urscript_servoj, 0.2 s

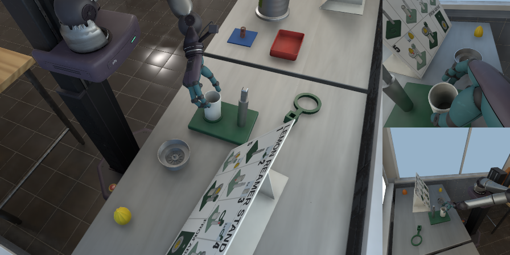R joints -79 71 -58 123 16 18 141, 460 17 119, 60 -11 -79, -18 -98 -1, 61, tips 16 8 125, 24 84 126, 7 85 126, -10 43 56, -22 42 51. Torso joints 818. Base. Camera 673 -529 760, -29 52 -81, 92 38 -9
servoj([-1.3737, 1.2435, -1.0047, 2.1423, 0.2780, 0.3116, 2.4577])
rq_move(92)
set_thumb([0.016, 0.008, 0.125])
set_index([0.024, 0.084, 0.126])
set_middle([0.007, 0.085, 0.126])
set_ring([-0.010, 0.043, 0.056])
set_little([-0.022, 0.042, 0.051])
set_torso([0.818])
set_base([0.000, 0.000, 0.0000])

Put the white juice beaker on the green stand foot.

servoj([-1.4014, 1.1990, -1.0838, 2.0536, 0.2433, 0.4618, 2.4493])
rq_move(45)
set_thumb([0.016, -0.001, 0.125])
set_index([0.023, 0.092, 0.126])
set_middle([0.007, 0.092, 0.126])
set_ring([-0.010, 0.041, 0.062])
set_little([-0.022, 0.040, 0.055])
set_base([0.000, 0.000, -0.0001])
